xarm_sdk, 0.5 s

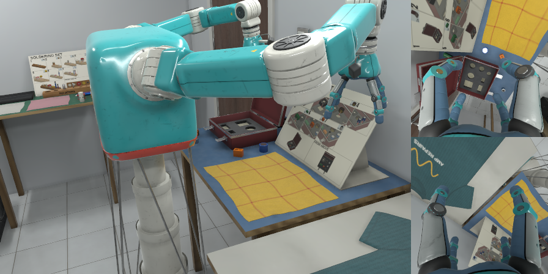R 438 -399 344, 0 0 -100, 0 100 0, 126, tips 0 -73 123, 72 0 123, 0 72 123, -72 0 123. L 460 177 329, 15 1 -99, -42 -91 -7, 86, tips 0 52 124, 47 0 123, 0 -47 123, -47 0 123. Base. Camera -101 -1057 620, 25 89 -37, 95 -30 -7
right.set_servo_cartesian([438.1, -398.5, 343.5, 179.9, -0.2, 180.0])
right.set_gripper_position(850)
right.move_thumb(0.0, -72.6, 123.2)
right.move_index(72.4, 0.0, 123.3)
right.move_middle(0.0, 72.4, 123.3)
right.move_ring(-72.4, 0.0, 123.3)
left.set_servo_cartesian([459.7, 176.6, 328.8, -176.1, -7.5, -25.3])
left.set_gripper_position(581)
left.move_thumb(0.0, 52.2, 123.6)
left.move_index(47.0, 0.0, 123.4)
left.move_middle(0.0, -47.4, 123.4)
left.move_ring(-47.4, 0.0, 123.4)
base.move(0.0, 0.0, 0.0)

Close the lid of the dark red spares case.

right.set_servo_cartesian([438.2, -398.4, 343.6, 180.0, -0.3, 180.0])
left.set_servo_cartesian([516.5, 286.0, 317.2, -171.5, -9.5, -39.0])
left.set_gripper_position(595)
left.move_thumb(0.0, 51.2, 123.6)
left.move_index(51.0, 0.0, 123.1)
left.move_middle(0.0, -51.2, 123.2)
left.move_ring(-51.2, 0.0, 123.2)
base.move(0.2, 0.0, 0.0)
